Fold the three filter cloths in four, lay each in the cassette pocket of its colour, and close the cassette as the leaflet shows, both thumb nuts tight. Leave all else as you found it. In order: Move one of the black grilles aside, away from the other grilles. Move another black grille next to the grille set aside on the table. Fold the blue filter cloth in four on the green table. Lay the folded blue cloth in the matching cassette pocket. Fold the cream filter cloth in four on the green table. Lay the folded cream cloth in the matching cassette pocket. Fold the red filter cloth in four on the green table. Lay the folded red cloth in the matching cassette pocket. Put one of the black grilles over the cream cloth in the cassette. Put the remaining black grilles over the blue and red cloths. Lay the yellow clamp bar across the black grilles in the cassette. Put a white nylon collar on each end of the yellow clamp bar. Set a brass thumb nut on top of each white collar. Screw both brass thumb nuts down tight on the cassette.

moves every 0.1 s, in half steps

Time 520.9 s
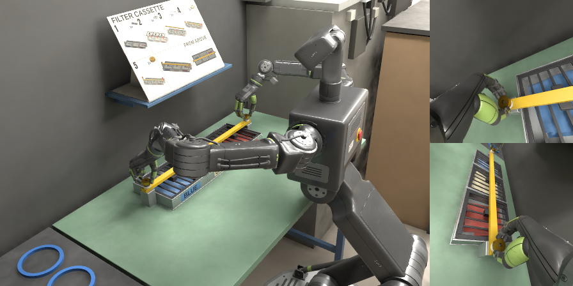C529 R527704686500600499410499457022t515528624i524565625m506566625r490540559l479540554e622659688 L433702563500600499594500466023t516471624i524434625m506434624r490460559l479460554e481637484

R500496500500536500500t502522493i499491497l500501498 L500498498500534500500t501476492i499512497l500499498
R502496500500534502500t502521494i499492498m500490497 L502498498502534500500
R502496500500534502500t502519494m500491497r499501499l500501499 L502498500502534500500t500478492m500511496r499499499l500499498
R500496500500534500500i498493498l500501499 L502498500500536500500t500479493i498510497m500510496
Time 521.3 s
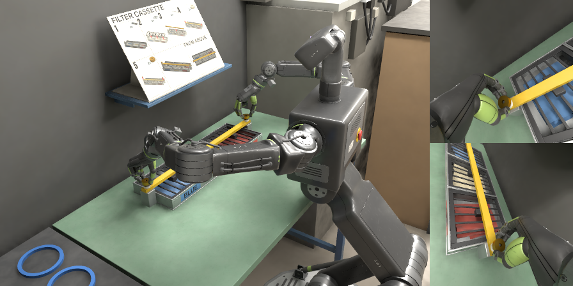C529 R527704686499600499402499482023t515528624i524565625m506567625r490541557l479541552e626658687 L433702563499600500582500443023t516472624i525434625m506434625r490459557l478459552e483638480

R500496500500534500500t502516495r499501499 L502498500500536500500t500481494i498509497r500499499l500499499
R500496500500536500500i499493498m500492497r500502499 L502498498500534500500t500482495i498508498m500509497r500498499
R500496500500536500500 L502498498500534500500t501483495e502502496
R502496500500534500500t501517495 L502498498500534500500
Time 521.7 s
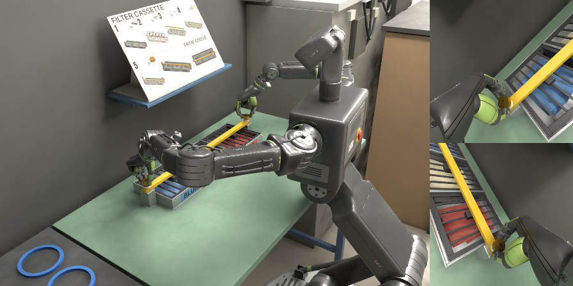C529 R527704686500600499400500508023t515528624i524565625m507566625r490543556l478541551e627657687 L433702563499600500565500424023t515472624i524434625m506433625r490457556l478458551e483640478

R502496500502534500500 L502498500500536500500
R502496500502536500500t501518495i498492498m499491497 L502498500500536500500
R502496500500536500500 L502498498500536500500
R502496500500534500500 L502498498500534500500
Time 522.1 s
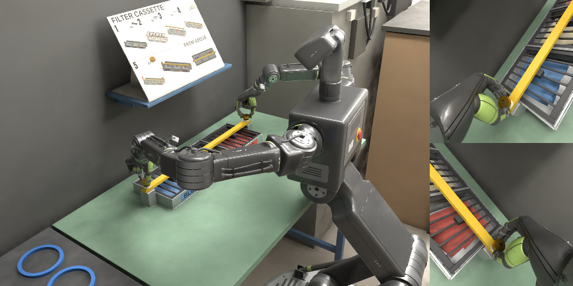C529 R527704686499600500406500534023t515528624i524565625m506566625r490543556l478541551e627657687 L433702563499600500543501409023t515472624i524434625m506433625r490457556l478458551e483642479

R502496500500534500500 L502498500500534498500
R502496502500536500500 L502500500500536500500t500482494
R502498502500536500500 L502500500500536500500
R502498500500534500500 L502498500500534500500
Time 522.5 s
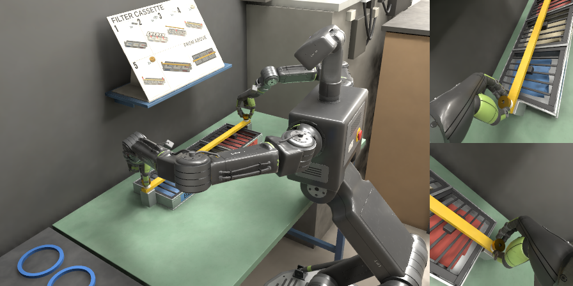C529 R527704686499600500418499557023t515528624i524565625m506566625r490543556l478541551e623658688 L432702563500600501518501402023t516472624i524434625m506433625r490457556l478458551e481645481

R502496500500534500500t501517495i499493498m500492497e476496504 L502498500500534500500t500481494i499509497e489502523
R502496502500534500500 L504498500500536500500t500480493i499510497m500510496
R502496500500534500500 L504498500500536500500t500479493
R504496500500536500500t501516496i499494498 L504498500500534500500
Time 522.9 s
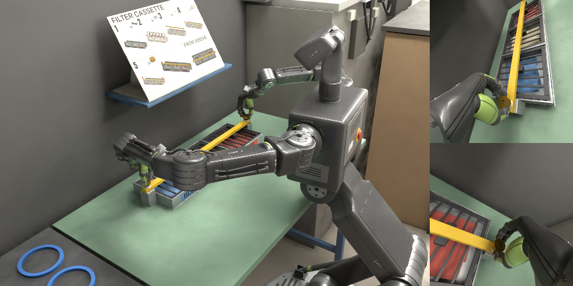C529 R527704686499600500435499576023t515528624i524565625m506566625r490543556l478541551e618658689 L432702563500600501491501400023t515472624i525435625m506434625r490457556l478458551e479647486

R504498500500536500500 L502498500498534500500t501478493m500511496
R504498500500534498500 L504498500498534500500
R504498500500534498500 L504498500500534500500
R502496500500534500500 L504498500500534500500
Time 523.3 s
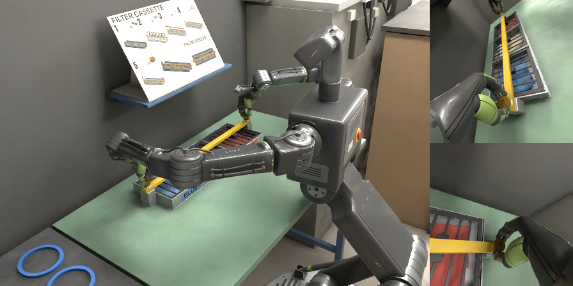C529 R527704686500600500457499591023t515528624i524566625m506566625r490543556l478541551e611659689 L432702563500600501466501406023t514472624i525435625m506434625r490457556l478458551e477648492

R504498500500534500500 L504498500500536500500t502480493i498508497m500510496
R504498500500526500500 L504498500500528500500
R504496500500514500500
Lt502478493i498509498
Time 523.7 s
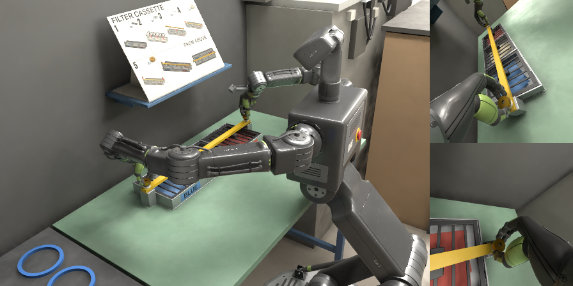C529 R527704686499600501475499597023t515528624i524565625m506566625r490543556l478541551e606660689 L432702563500600501449501414023t515472624i524435624m506434625r490457556l478458551e475650497

Lt502475491i498510497m500511495
Lt502474491i498511497m500512496
Rt501508498i499497499m500496498 Lt501487496i499505498m500506498
Rt499500500i500499500m500499500 Lt500501500i500500499m500500501
Rt500498500i500502500m500502500 Lt500502500i500498500m500498500
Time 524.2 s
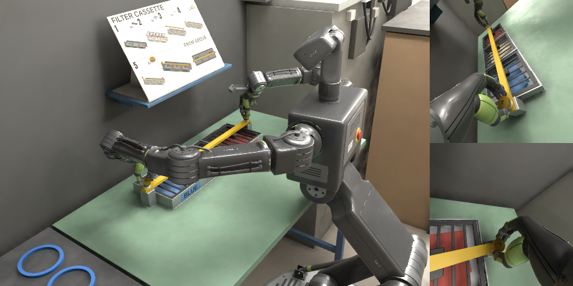C529 R527703686499600501476499597026t515526625i524566625m507567626r490543556l478541551e606660689 L433702563500600501449501414025t515474624i524434624m506433625r490457556l478458551e475650497

Rt500496500i500504500m500504500 Lt500504500i500496500m500496500
Rt500490500i500511500m500510500r500499502l500499501 Lt500509500i500489501m500490500r500501502l500501501
Rt500489500i500511500m500509500r500496504l501497503 Lt501510500m500491500r500500504l501503503
R500500500t500493500i500506500r500499505l501498505 Lt500507500r500501504l500501504
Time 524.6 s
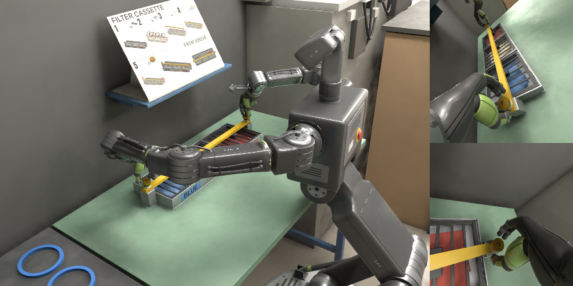C529 R527703686499600501476499597045t515517625i524577625m507577626r490541559l479539553e606660689 L433702563500600501449500414044t515483624i524424625m506424625r490457559l478460553e475650497

Rt500498500r500499503 Lt500502500r500503504l500501503
Rr500501505l500500502 Lr500503504l500499504
R502498498l500501503 Lr500500503l501501505
Lr500499504
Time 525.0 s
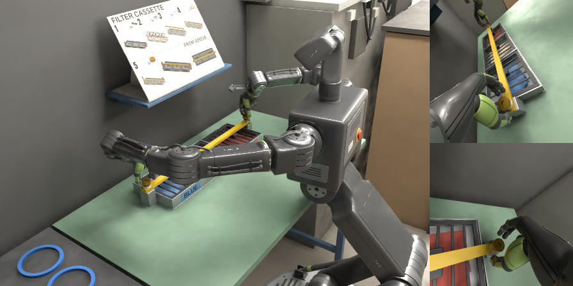C529 R527703686499600501475499597046t515516625i524577625m507578626r490541564l478539557e606660689 L433702563500600501449500414046t515484624i524423625m506423625r490459563l478461558e475650497

Rr500500502l500500503 Lr500500502
R502498500500492500500 L500498498500492500500r500500502
R502498500500478500500r500499501 L500498498500478500500r500501501e503492484
R502498500500468500500r500499501 L502498500500470500500r500500501
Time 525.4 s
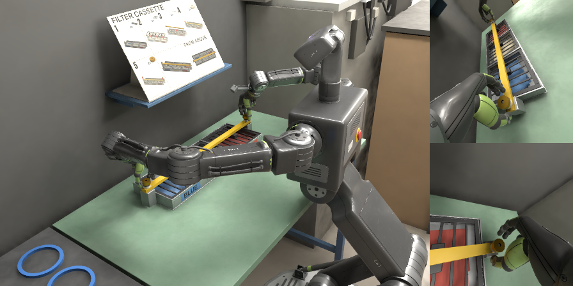C529 R527704686500600500465500594046t515516625i524577625m507578626r490541565l478539559e608660689 L432702563500600500459500409046t515484624i524423625m506423625r490460566l479461559e476649495

R502498498500466500500 L504496500500466500500
R502498498500466500500 L504498500500466500500
R502498500500464500500 L502498500500466502500
R502498500500464500500 L500498500500466502500
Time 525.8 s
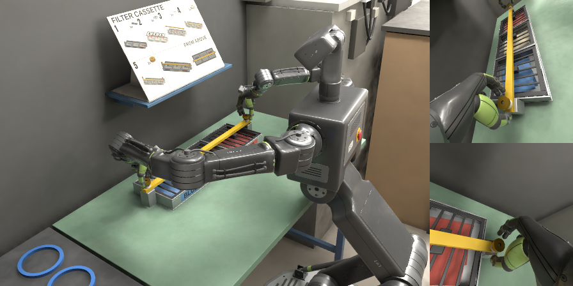C529 R527704686500600500442500581046t515516625i524577625m507578626r490540566l478539559e615659689 L433702563500600500483500401046t515484624i524423625m506423625r490460566l479461559e478648488

R502498500500466502500 L502496498500464500500
R502498500500466502500 L502498498500464500500e511488477
R502498500500466500500 L502498500500466502500
R502498500500466500500 L502498500500466502500
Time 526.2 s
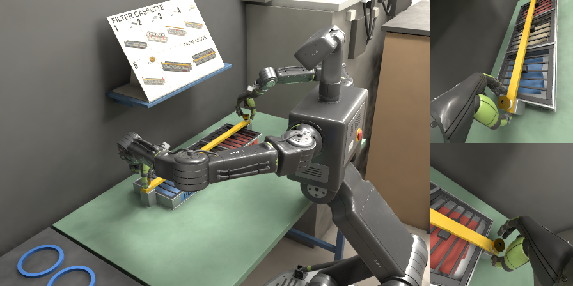C529 R527704686500600500423500563046t515516625i524577625m507578626r490540566l478539559e621659688 L433702563499600500510500400046t515484624i524423625m506423625r490460566l479461559e480646483

R502498500500466500500 L502496500502466500500
R502498500500466502500 L500496498502466500500
R502498500500466502500e518490497 L502498498500466500500
R502498500500466500500 L502498500500466502500
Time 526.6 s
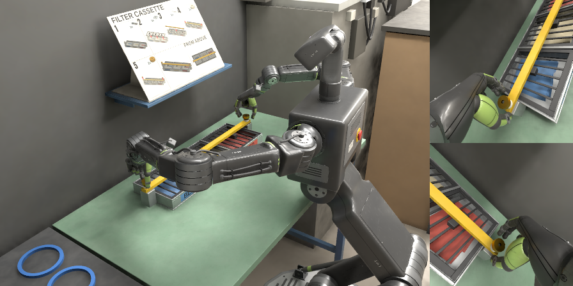C529 R527704686499600500409499541046t515516625i524577625m507578626r490540566l478539559e625657688 L433702563500600500535500406046t515484624i524423625m506423625r490460566l479461559e482644479

R502496500500466500500 L502498500500466502500e506478496
R502498498500466500500 L500498500500466500500
R502498500500466500500 L500496500500466500500
R502498500500466500500 L502498498500464500500
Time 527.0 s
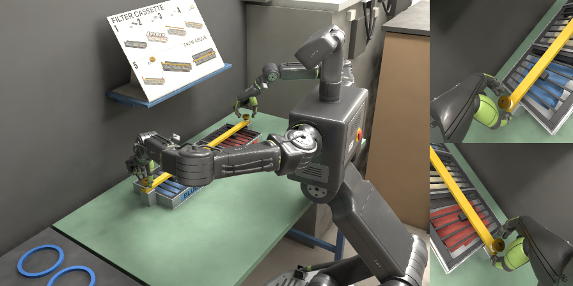C529 R527704686500600500401500517046t515516625i524577625m507578626r490540566l478539559e627657687 L432702563500600500558500418046t515484624i524423625m506423625r490460566l479461559e483640479

R502498498500466500500 L502496500500464500500
R502498498500464500500 L502498500498466500500
R500498500500464500500 L502498500500466500500
R500498500500466500500 L502498498500464500500e496502506
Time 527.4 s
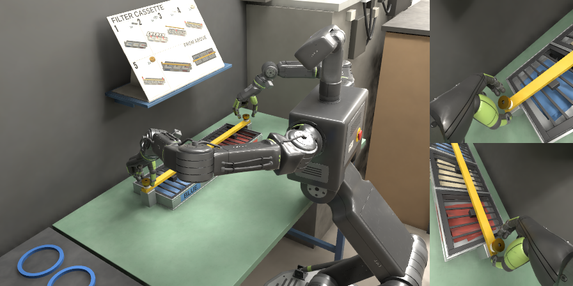C529 R527704686500600500400500490046t515516625i524577625m507578626r490540566l478539559e626657687 L433702563500600500577500436046t515484624i524423625m506423625r490460566l479461559e483638480

R502498498500466500500 L502498498500464500500
R502498498500466500500 L502498500500466500500
R502498498500466500500 L502496500500466502500
R502498498500464500500 L502498500500466502500
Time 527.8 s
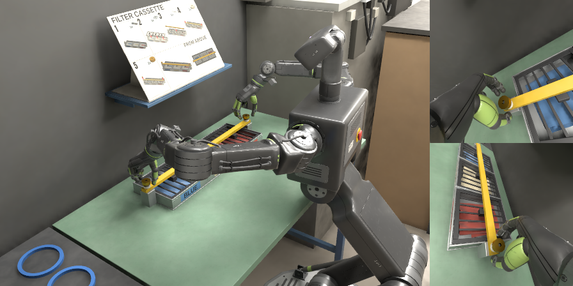C529 R527704686500600499406500465046t515516625i524577625m507578626r490540566l478539559e624658688 L433702563499600500591501459046t515484624i524423625m506423625r490460566l479461559e482638482

R502498498500464500500 L502498500500466500500
R502498500500466500500 L500498498500464500500
R502498500500466500500e474500504 L500498498500464500500
R502498498500466500500 L502498500500466500500
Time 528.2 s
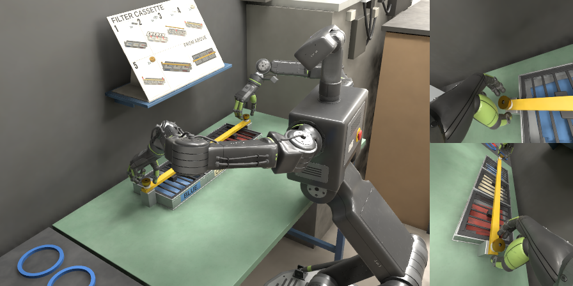C529 R527704686500600499419499442046t515516625i524577625m507578626r490540566l478539559e619659689 L433702563500600500599500484046t515484624i524423625m506423625r490460566l479461559e480637487

R500498498502466500500 L502498498500466500500
R500498498500474500500 L502498498500474500500
R502496498500488500500 L502498500500488500500
R502496498
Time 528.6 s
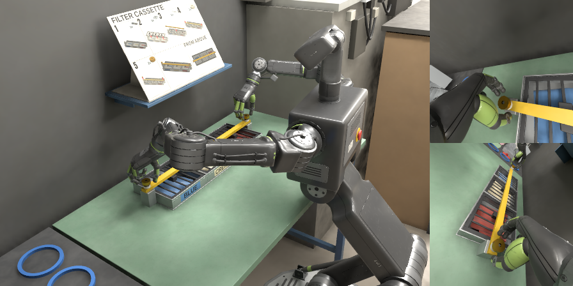C529 R527704686500600499428499430046t515516625i524577625m507578626r490540566l478539559e615660689 L433702563500600500600500499046t515484624i524423625m506423625r490460566l479461559e479636491

hold
R502498498500500500500
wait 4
R500498498
R500500498
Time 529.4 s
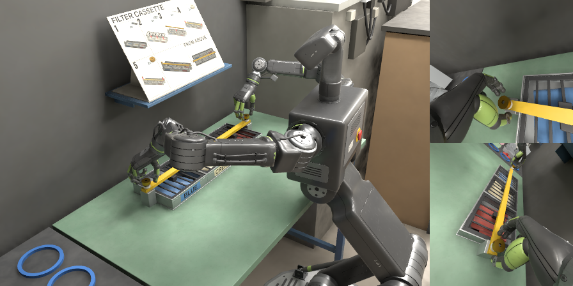C529 R527704686500600499428499430046t515516625i524577625m507578626r490540566l478539559e615660689 L433702563500600500600500499046t515484624i524423625m506423625r490460566l479461559e479636491

hold
R502498498
hold
Rt500506500i500494500m500494500 Lt500494500i500506500m500505500
Rt500512500i500488500m500488500 Lt500488500i500512500m500512500
Rt500512500i500488500m500488500
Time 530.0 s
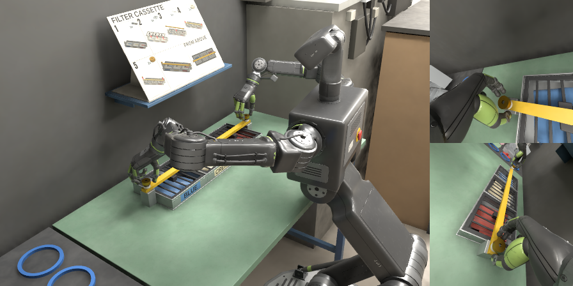C529 R527704686500600499428499430036t515521625i524572625m507572626r490540566l478539559e615660689 L433702563500600500600500499036t515479624i524429625m506428625r490460566l479461559e479636491

Rt500507499i499497500m500497499r500500499 Lt500498500i499501500m500501500
Rt501515496i499494498m499493497r500500497l501500498 Lt501490498i499504499m500504498r500500498l500500498
Rt502525491i498490496m499488494 Lt502480494i498509497m500508496r500500497
R500498498500502500500t503526491i498488496m499487495r500500497l501501497 L500498498500502500500t503474491i498513496m500512495r500500497l501500497
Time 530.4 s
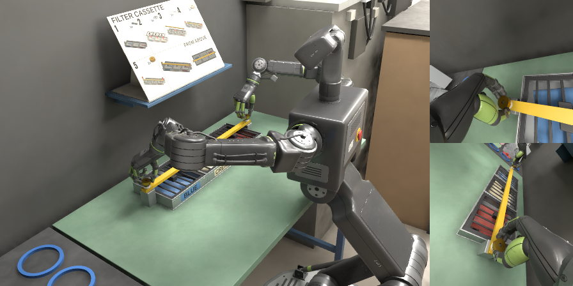C529 R527704686500600499428499430024t515528624i524566625m506567625r490540564l479539558e615660689 L433702563500600500600500499024t515472624i523434625m506433624r490460564l478461558e479636491

R500496498500514500500t503526491i498487497m500486495r500500497 L500498498500514500500r500500497e503496492
R500496498500528500500r500500497l501500498 L500498496500528500500t502475491i499513496m499512496r500500497l501499497
R500496498500534500500t501522492i499489497m500488496r500500497l500500498 L500498496500534500500r500500497
R500496498500534500500t500517495i499493498m500491497r500500497l500500498 L500498498500534500500r500500497l500500498
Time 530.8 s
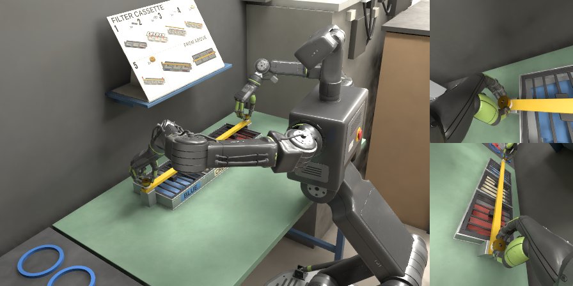C529 R527704686500600499418500443023t516528624i524565625m506567625r490540561l479540555e618659689 L433702563500600500598500482022t516471624i524435625m506434624r490460561l479460555e480636487

R500496498502534502500t500515496i499494498m500492498l500500498 L500498498500534500500r500499497l500500498
R500496498502536502500t500514496r500501497l500501498 L500498498500534500500
R500496498500536500500t500513496i499495498m499493497l500501498 L500498498500536500500
R502496500500534500500t500512497m499494498l500501498 L500498498502536500500t501476492i498512497r499499498l500499498
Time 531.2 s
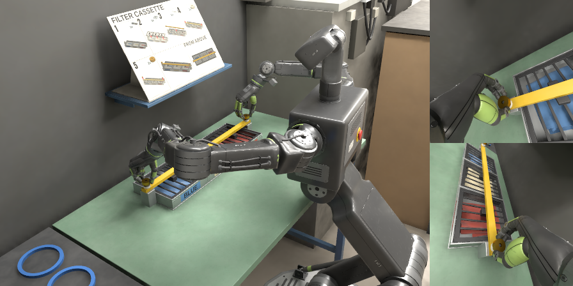C529 R527704686500600499406500467024t515528624i524565625m506567625r490541557l479541552e623658688 L433702563500600499590500457022t516472624i524435625m506434624r490459558l479460553e482638482

R502496500500534500500i499496499r499501499 L500498498502534500500e509504481
R500496500500534500500t501515496i499494499m500492497l500501499 L500498498500534500500t500476492i498511497m500510497
R500496500500534500500t501516495i499493498m500491497r499502499 L500498498500534500500t500478493i498510497m500509497r500499499l500499499
R500496500500536502500t501517495i499491498m500490497 L500500498500534500500t500479493
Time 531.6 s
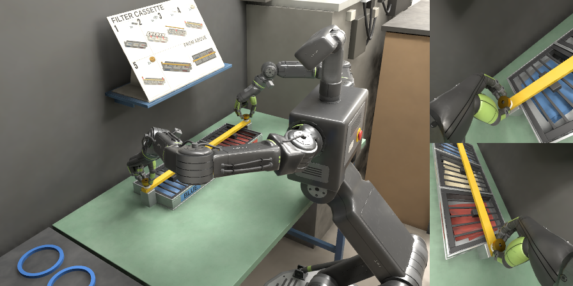C529 R527704686500600499401500488024t515528624i524566625m506567625r490542556l478542551e626658687 L433702563499600499578500438022t516472624i524435625m506434624r490458556l478459551e483639479

R502496500500536502500t501518495 L500500498500536500500t500481494i499509497m500508497r500499499
R502496500500534500500t501520494i499491498m500489496 L500498498500536500500t499482494m500507497
R500496500500534500500 L500500498502534500500i499508498
R500496500500536500500i498491497e496492502 L500500498502534498500e496506504
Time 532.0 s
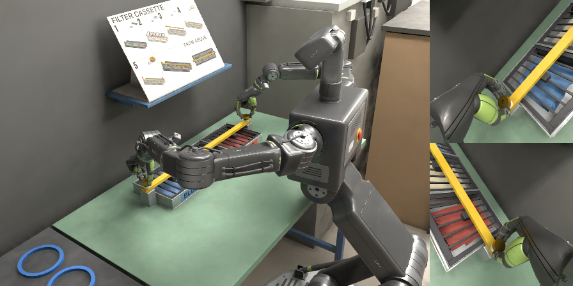C529 R527704686499600500402499518023t515528624i524565625m507567625r490543556l478542551e627657687 L433702563499600500557500418023t516472624i524435625m506434624r490457556l478458551e483642478

R502496500500536500500 L500498498500534498500t500478493i498509497m500508497
R502496500500534500500t501518495i498492498m499490497 L500498498500536500500t500476491i498511496m500510496
R502496500500534500500t501517495i499493498 L502500500500536500500t500475491i498512496m500511496
R502496500500536500500 L500500500500534500500
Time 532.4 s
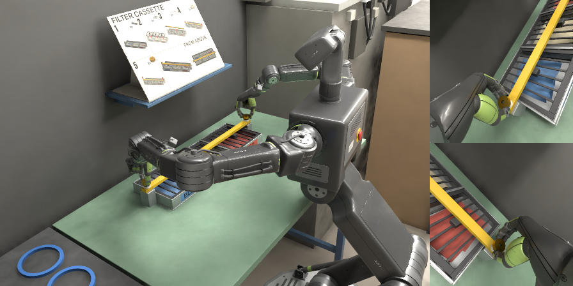C529 R527704686499600500410499543023t515528624i524565625m506567626r490543556l478542551e626657687 L433702563499600500534500406022t516472624i523435625m506434624r490457555l478458551e482644479

R502496500500536500500t500516496m500491497 L500498500500534500500t500475491
R502498500500534498500t500515496 L502498500500536500500
R502498498500534498500i498494498m500492497 L502500500500536498500
R502496498500534500500t500514496 L500500500500536498500
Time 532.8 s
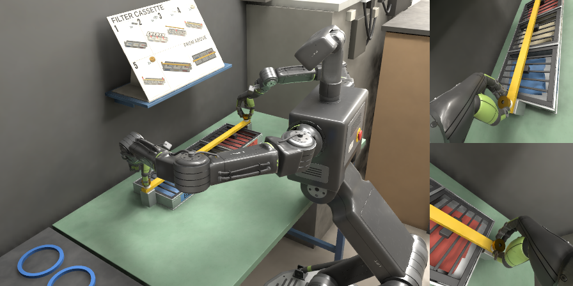C529 R527704686499600500424500565023t515528624i524565625m506567626r490543556l478542551e621658688 L433702563499600500508500400022t516472624i523435625m506434624r490457555l478458551e480646482

R502496500500534500500 L502498500500534500500t499476492i499511497m500510497e488504525
R502498500500534500500 L502500500500534500500
R502498498500534500500 L502500500500536500500
R504496498500536500500t500515496 L502500500500536498500t500478492i498510497m499510496
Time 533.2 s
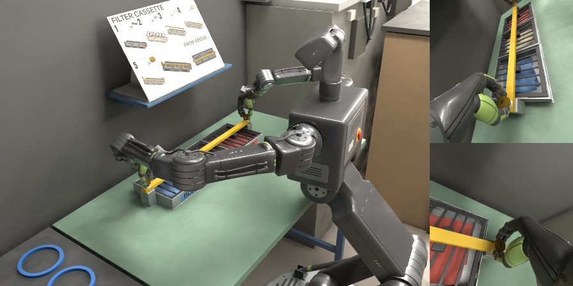C529 R527704686499600500443499582024t515528624i524566625m506567626r490543556l478542551e615658689 L433702563499600501482501402022t515472624i524435625m507434625r490457555l478458551e478648487

R504496500500536498500t500513497 L502500502498536498500t500480493i498509497m499509496
R502498500500534498500t500514496i499493498 L502500502498536500500t500481494m500509497
R502496500500534500500t500516495i499492498m500490496 L502500500500534500500
R504496498500532500500 L502498500500532500500t500478493m500509497
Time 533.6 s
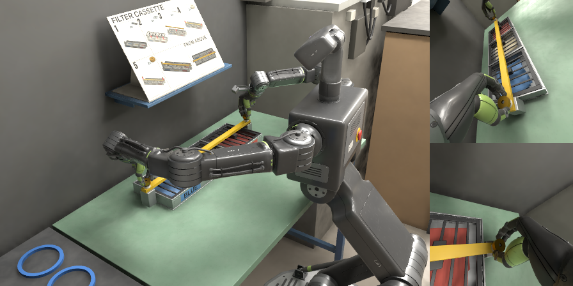C529 R527704686499600500467499594024t515528624i524566625m506567626r490543556l478542551e608660689 L432702563499600501457501409023t515472624i524435625m507434625r490457555l478458551e476649494

R504498498500520500500 L502498502500522498500
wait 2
Rt500512497i499494499m500492498 Lt500483495i499508498m500507497
Rt500504499i500498499m500497499 Lt500494498i500503499m500503499
Rt500499500i500501500m500501500 Lt500501500i500499500m500499500
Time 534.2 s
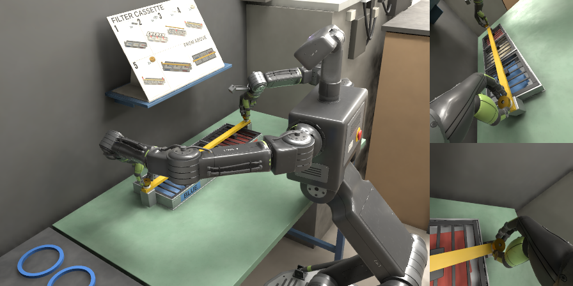C529 R527704686499600501476499597024t515528624i524566625m507568626r490543556l478542551e605660689 L432702563500600501449501414023t515472624i524435625m506433624r490457555l478458551e475650498

Rt500497500i500503500m500503500 Lt500503500i500497500m500497500
Rt500495500i500505500m500505500 Lt500504500i500495500m500495500
Rt500488500i499511500m500510499r500498504l501498502 L504500500t499511500i500489500m500489500r500501504l500501504
Rt500491500i499510500m500507499r500499504l500499503 Lt499511500i500491500m500492500l500501503
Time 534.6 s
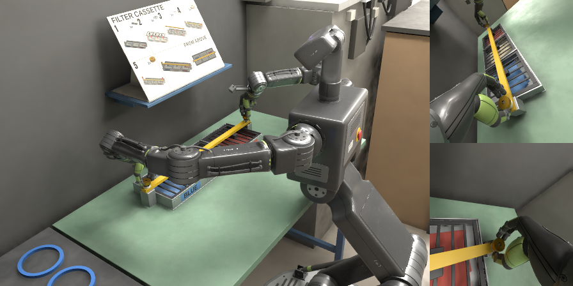C529 R527704686499600501475499597036t515522624i524572625m507574626r490542557l478541551e606660689 L433702563500600501449501414035t515478624i524429625m506427625r490458556l478459551e475650498

Ri499505500r500498507l501498506 Lt500507501m500495501r500502507l501502506
Rl500499504 Lt500501500r500501503l500500503
Ri500499500r500500504 Lr500500502l500499503
Rr500500502l500500502 Lt500499500r500500502l500500502
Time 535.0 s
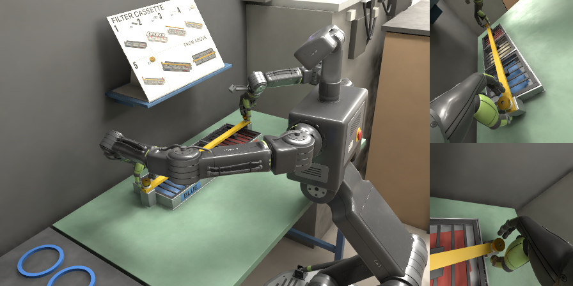C529 R527704686499600500475499597047t515516624i524578625m507578625r490541564l478539557e606660689 L433702563500600501449501414046t515484624i524423625m507422626r490459562l478459557e475650498

Rr500500502
R502498500500498500500 L502498500500498502500r500500502
R502498500500486500500r500500502l501500501e512490501 L502498500500484502500r500500502l501500501e503490486
R502498500500472500500r500500501l501500501 L502498498500472500500r500500502l501500501
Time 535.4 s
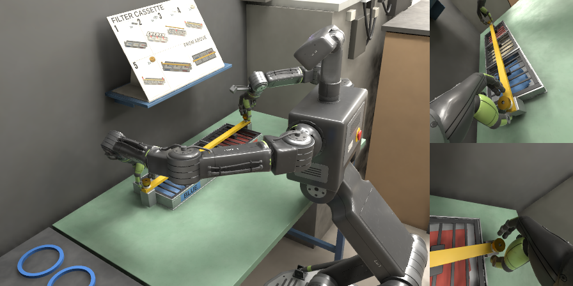C529 R527704686500600500468500595047t515516624i524577625m507578625r490540566l479539559e607659689 L432702563500600501456500410046t515484624i524423625m507422626r490459565l478460559e475649496

R502496498500466500500 L504496498500466500500
R502496498500466500500 L502496498500466500500l500501501
R502498500500466500500 L502498500500466500500
R500500500500464500500 L500498500500466502500
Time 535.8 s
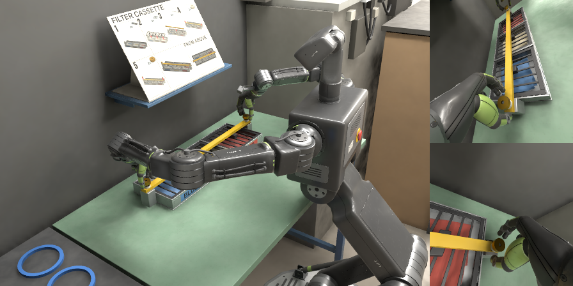C529 R527704686500600500445500583047t515516624i524577625m507578625r490540566l479539559e614658689 L433702563500600500480500402046t515484624i524423625m507422626r490460566l478461560e477648489

R502498500500464502500 L502498500500466502500
R502496500500466502500 L502498498500464500500
R502498500500466500500 L502498498500466500500e511486479
R502498500500466500500 L502496500500466500500
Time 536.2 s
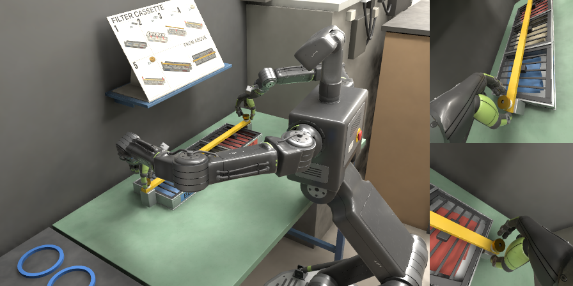C529 R527704686500600500425500566047t515516624i524577625m507578625r490540566l479539559e620658689 L433702563500600500506500400046t515484624i524423625m507422626r490460566l478461560e480646483

R502498500500466500500 L502498500500466500500
R502498500500466500500 L502498498500466502500
R502498500500466502500 L502496500500466502500
R502498498500466502500 L502496500500466500500
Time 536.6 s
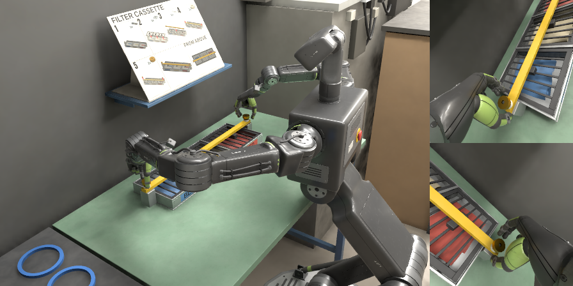C529 R527704686499600500410499544047t515516624i524577625m507578625r490540566l479539559e625657688 L433702563499600500532500405046t515484624i524423625m507422626r490460566l478461560e482644480

R502498500500466500500 L502498498500464500500
R502498500500466500500 L502498498500464500500e506480496
R502498500500466500500 L502498500502466500500
R502498500500466500500 L502496502500466502500
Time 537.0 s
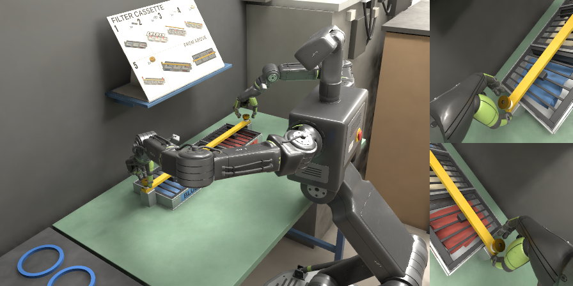C529 R527704686500600500402500520047t515516624i524577625m507578625r490540566l479539559e627657687 L433702563500600500555500417046t515484624i524423625m507422626r490460566l478461560e483640478

R502498500500466500500 L502498500500466500500
R502498498500466500500 L502498500500466500500
R502498498500464500500 L502500498500464500500
R500498498500464500500 L502498498500464500500
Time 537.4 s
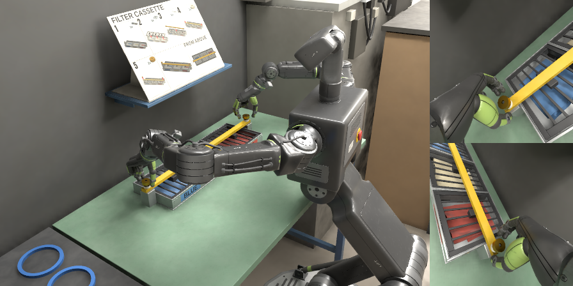C529 R527704686500600500400500493047t515516624i524577625m507578625r490540566l479539559e627657687 L433702563500600500575500434046t515484624i524423625m507422626r490460566l478461560e483638479

R502498500500466500500e490496503 L502498498500466500500e495486514
R502498500500466500500 L500496500500466500500
R500498500500466500500 L500496500500466502500
R502500498500466500500 L502498498500464502500
